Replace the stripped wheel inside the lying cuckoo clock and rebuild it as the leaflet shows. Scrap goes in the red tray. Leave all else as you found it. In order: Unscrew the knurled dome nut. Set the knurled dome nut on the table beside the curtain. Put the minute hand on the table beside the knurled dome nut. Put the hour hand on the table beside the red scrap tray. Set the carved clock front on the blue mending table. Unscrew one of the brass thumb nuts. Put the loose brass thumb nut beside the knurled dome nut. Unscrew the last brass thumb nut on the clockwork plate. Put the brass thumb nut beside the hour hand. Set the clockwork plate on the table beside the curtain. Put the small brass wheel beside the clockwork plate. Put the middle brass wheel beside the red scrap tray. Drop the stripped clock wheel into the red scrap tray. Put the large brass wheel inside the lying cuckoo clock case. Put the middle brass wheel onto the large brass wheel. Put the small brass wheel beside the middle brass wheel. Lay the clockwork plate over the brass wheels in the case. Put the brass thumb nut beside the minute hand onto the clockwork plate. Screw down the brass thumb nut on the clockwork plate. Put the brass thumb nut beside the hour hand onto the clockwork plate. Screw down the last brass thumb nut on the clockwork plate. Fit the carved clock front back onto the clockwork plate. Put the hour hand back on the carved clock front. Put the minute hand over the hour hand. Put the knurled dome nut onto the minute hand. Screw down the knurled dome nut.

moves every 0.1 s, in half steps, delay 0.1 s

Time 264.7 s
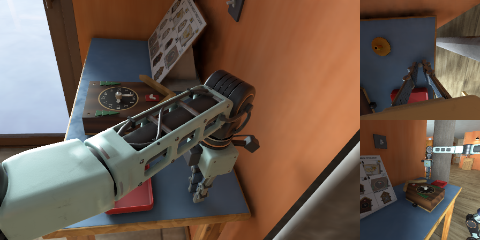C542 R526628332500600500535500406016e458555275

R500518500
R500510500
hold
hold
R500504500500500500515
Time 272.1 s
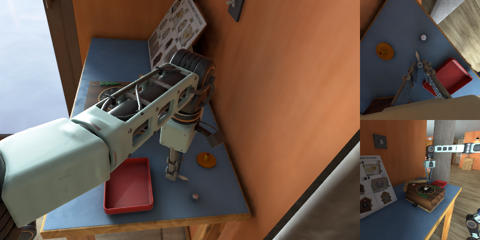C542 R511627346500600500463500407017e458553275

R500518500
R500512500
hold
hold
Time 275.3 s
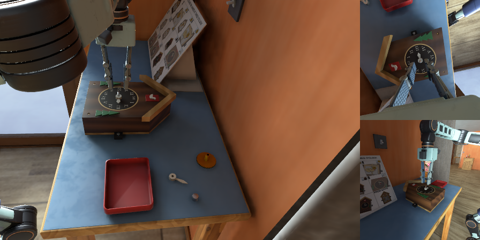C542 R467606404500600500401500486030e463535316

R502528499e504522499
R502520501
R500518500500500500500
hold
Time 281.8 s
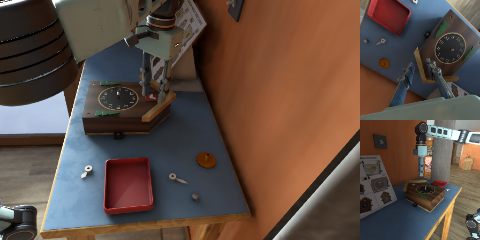C542 R496601391498600500415499552039e463534310

R513546512
R503544503
R500534500
R500524500
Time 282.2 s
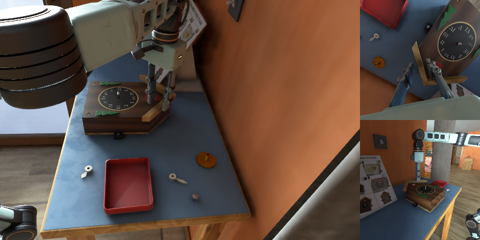C542 R498610393500600500415500553039e464537312

R501520498
R501514498
R500506500
hold
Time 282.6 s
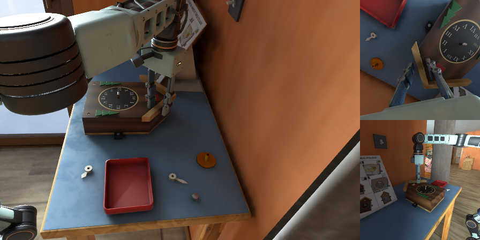C542 R498613393500600500415500553039e464539312

R500500500500500500461
hold
hold
hold
hold
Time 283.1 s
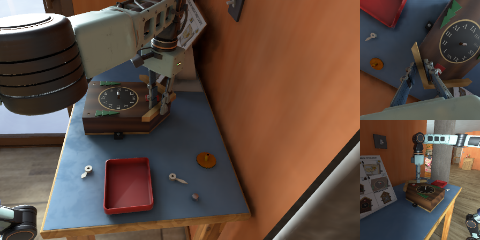C542 R498613393500600500415500553017e464539312

hold
hold
hold
R500490500
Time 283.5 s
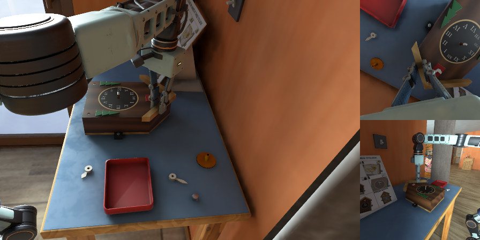C542 R498613393500600500415500553016e464539312

R500480500e500498500
R500468500
R500466500
R500456500
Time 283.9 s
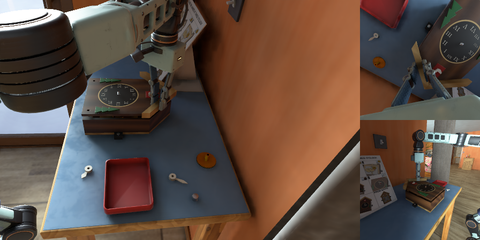C542 R498608393501600499415501553016e464537312

R497444503501502502500
R486446515501514502500
R469460531499526502500e494482523
R448476555500534500500e494488538
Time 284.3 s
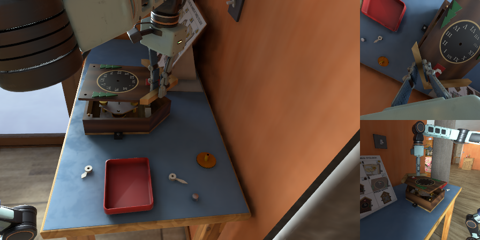C542 R495598396500600500421500561016e462531314

R432488571500540500500e492490547
R424496575499540502500e490490555
R424498577501538502500e489494559
R426498578501538502500e485496564
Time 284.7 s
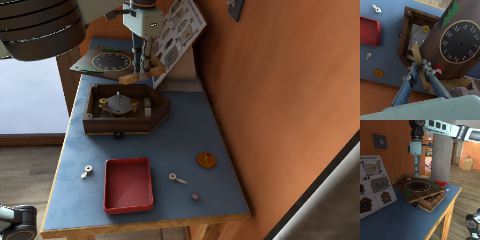C542 R481596410500600499440501580016e461529323

R424498577501538502500e481496565
R426498578504538501500e479494565
R426500578504538501500e476498566
R426504578502540501500e471502569
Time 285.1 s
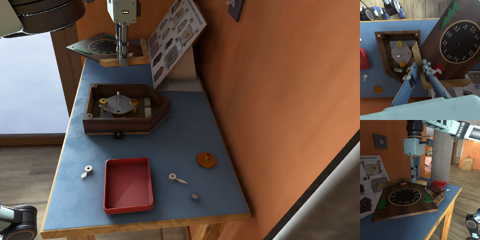C542 R463596430500600500470500595016e455527342

R429514572502542501500e470504567
R446534554502540501500e479514548
R466556534504536501500e492526529
R488574515504522501500e506538510
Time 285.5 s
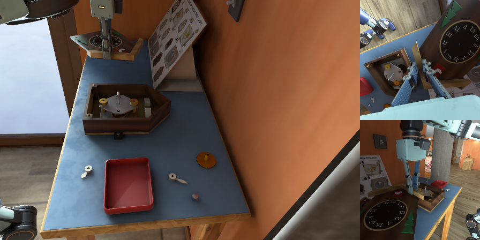C542 R451604442500600499500501600016e450531354

R497580503
R500580500
R502572501
R500556500e506532500
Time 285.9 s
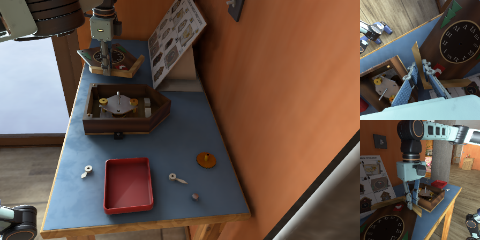C542 R450620442499600499503501600016e451537355

R501536498
R501524498
R500518500
R499510502
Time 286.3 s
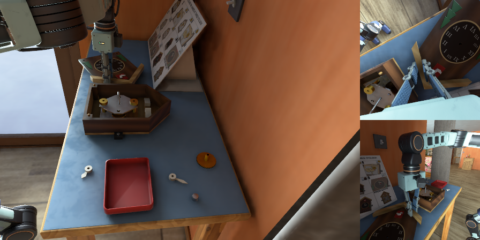C542 R450628442500600500503500600016e452542355

R501504498
hold
hold
R501502498498500499524
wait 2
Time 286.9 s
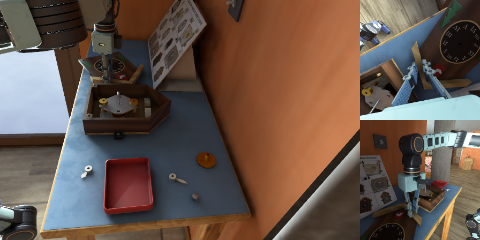C542 R450628442500600500503500600018e452543355

hold
hold
hold
R500494500
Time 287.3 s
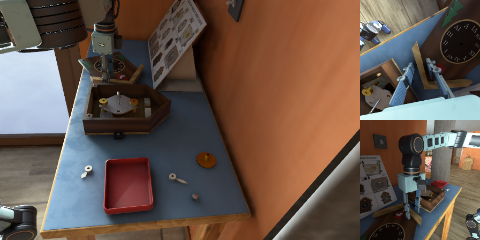C542 R451629442500600500503500600040e452543355

R500484500
R500470500500502500500
R500454500500504500500
R499440502501512498500e497472495
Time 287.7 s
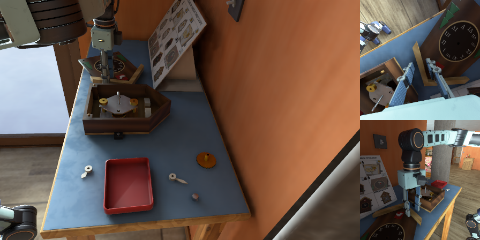C542 R451624442500600500504500600040e451541355

R499432502500524500500e495468495
R503426497500534500500e496462493
R507418489500542500500e497458487
R517426474500548500500
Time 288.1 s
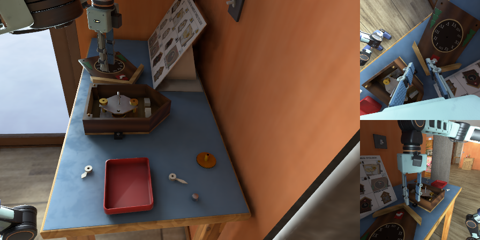C542 R451606441500600500529500596040e451531353

R535450455500548500500
R547472438499546502497
R554490427498544501500e524484434
R557498424498544499500e524492432
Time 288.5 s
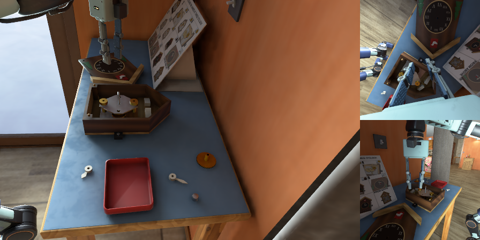C542 R461598429500600500560500580037e454524341

R559502425500544500500
R560502423500544500497
R557504424498542501500e511490437
R548512436498540501500e510500447
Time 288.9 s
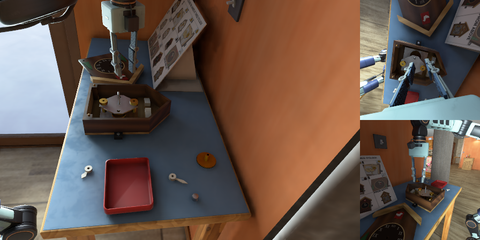C542 R473599412500600500583500555034e458521325

R535526453500536500500e508502463
R519538474500528500500e508510479
R509542490e507518496
R502540499e505518503
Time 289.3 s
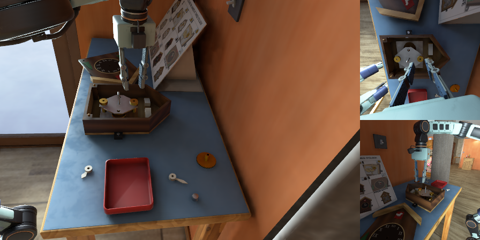C542 R479606405499600500593500538034e460523320

R500530500e503512503
R498516499e503508503
R498506501
R499502502
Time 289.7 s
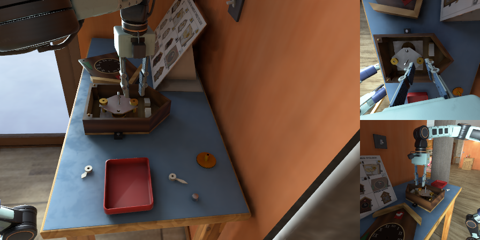C542 R478610405500600500593500538034e460525320

hold
hold
hold
R500512500
R500524500
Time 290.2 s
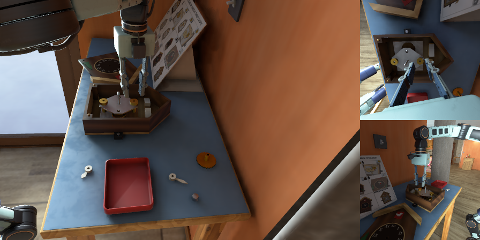C542 R478611405500600500592500538034e460526320

R500528500
R500526500
R500522500
R500518500
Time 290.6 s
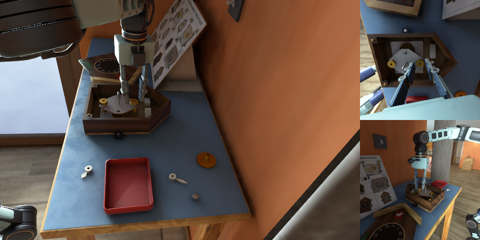C542 R478617405500600500592500538034e461528321

R501510498
hold
hold
R500500500500500500466
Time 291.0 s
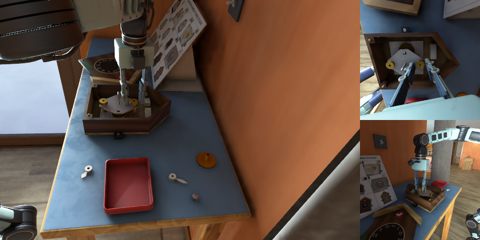C542 R478618405500600500592500538034e461528321

hold
hold
hold
hold
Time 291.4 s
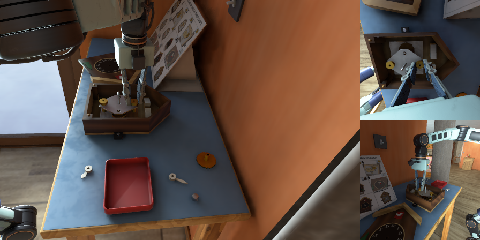C542 R478618405500600500592500538023e461528321

hold
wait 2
R500500500500478500500e503510497
R500500500500450500500
R500500500500422500500e505516497
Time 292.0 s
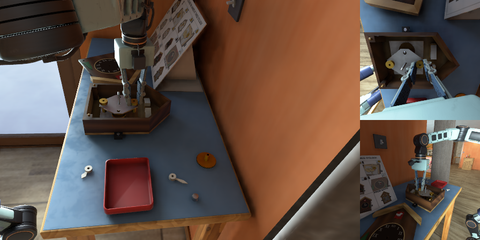C542 R478618405500600500587500549023e461530320

R500500500500402500500
R500500500500392500500e505518497
R500500500500390500500
R500500500500390500500e505520497
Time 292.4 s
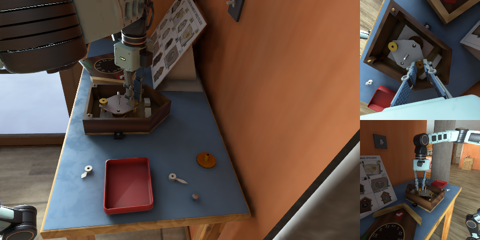C542 R478618405500600500531500595022e462533320

R500500500499390502500
R500500500499390502500e503516497
R500500500500390500500
R500500500500390500500e503516497
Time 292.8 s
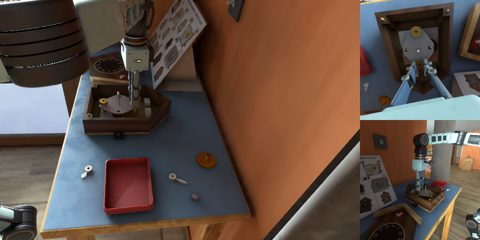C542 R478618405500600500451500587022e463536319

R500500500500390500500
R500500500500390500500e502514499
R500500500500390500500
R500500500500390500500e502512501
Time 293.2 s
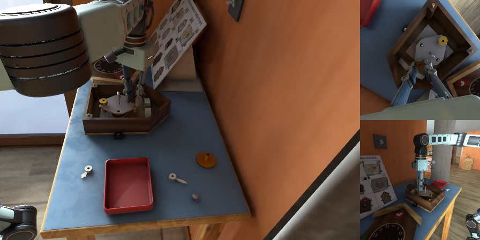C542 R478618405500600500402500522022e464539319

R500500500500390500500
R500500500500390500500e502512501
R500500500499390502500
R500500500499390502500e501510502
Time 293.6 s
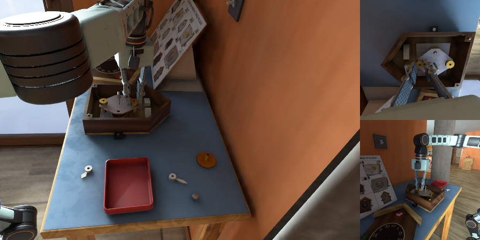C542 R478618405500600500418500443022e464541318

R500500500500390500500e502512501
R500500500500388500500
R502500501500390500500e501508498
R502500501500390500500
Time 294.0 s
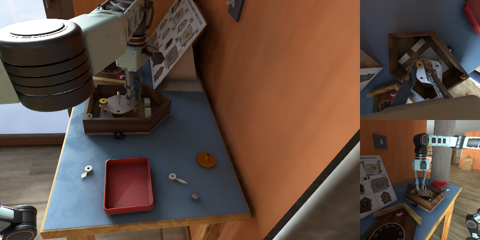C542 R478618405500600500488500401022e464543318

R502500501500392500500e501508498
R502500501500412500500
R502500501500442500515e501506498
R502500501500490500512
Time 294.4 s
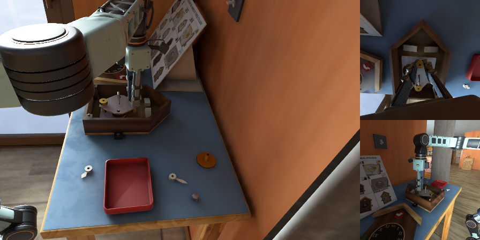C542 R478618405500600500555500417023e464545318

R500500500500536500500
R498500501500576500500e499498502
R498500501500600500500
R500500500500608500500e499494502
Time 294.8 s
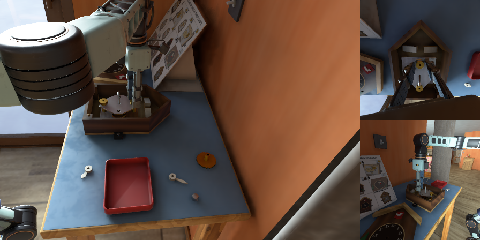C542 R478618405500600500523500403034e464544318

R500500500500610500500e500496500
R500500500500610500500
R501500498500610500500e499492502
R500500500500610500500
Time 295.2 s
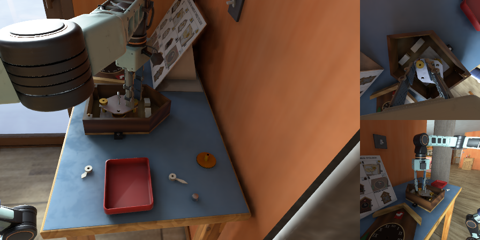C542 R478618405500600500444500417034e464542318

R500500500500610500500e499494502
R500498500500610500500
R500500500500610500500e499492504
R500500500500610500500
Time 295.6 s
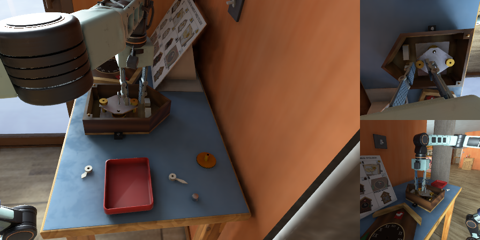C542 R478618405500600500401500486034e464540318

R500500500500610500500e498490499
R500500500500610500500e499496502
R500500500500608500500
R500500500500610500500e497484503
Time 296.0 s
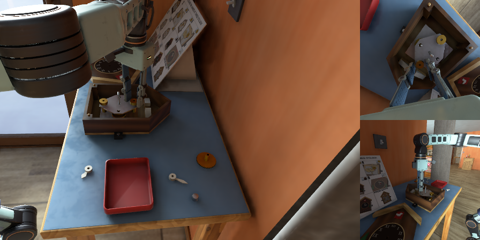C542 R478618405500600500423500564034e463537319

R500500500500610500500e498488501
R500500500500610500500e498490501
R500500500500610500500
R500500500500610500500e497486503
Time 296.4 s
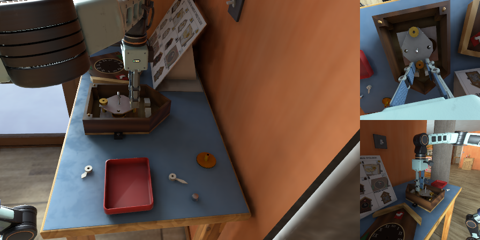C542 R478618405500600500495500600034e462534320

R500498500500610500500
R500500500500610500500e497488503
R500500500501606498500
R500500500501588498500e497488503
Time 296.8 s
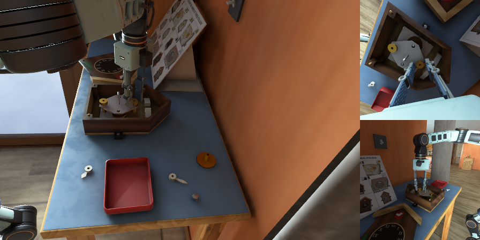C542 R478618405500600500571500570034e462531320

R500500500500558500466
R500500500500510500500
R500500500500462500500
R500498500500424500500e503512495
